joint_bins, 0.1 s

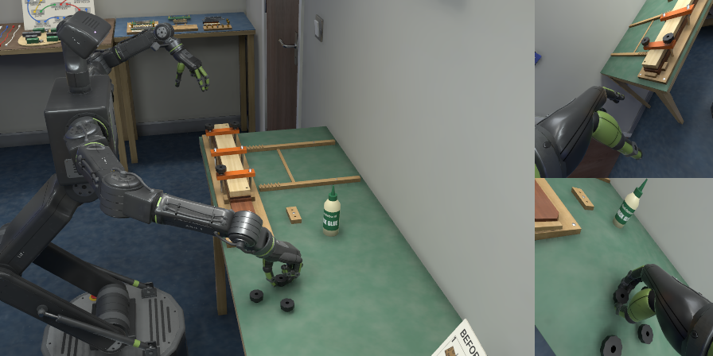R joints 100 75 -112 53 130 -58 -58, 487 -605 20, 0 0 -100, 92 38 0, 24, tips 16 29 124, 24 69 125, 6 68 124, -10 40 64, -21 39 57. L joints 134 98 -109 107 105 -80 -21, 371 437 152, 1 0 -100, -84 55 0, 96, tips 15 12 123, 24 -104 125, 6 -107 125, -10 -40 66, -21 -39 60. Torso joints 336. Base. Camera 235 -1685 916, 17 86 -48, 98 -20 0

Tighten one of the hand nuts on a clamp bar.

131 128 129 128 125 125 130 21 127 126 129 128 128 128 128 128 128 128 128 128 129 128 127 128 128 128 128 128 128 128 255 128 128 128 128 128 128 128 128 128 128 128 128 128 128 128 128 128 128 128
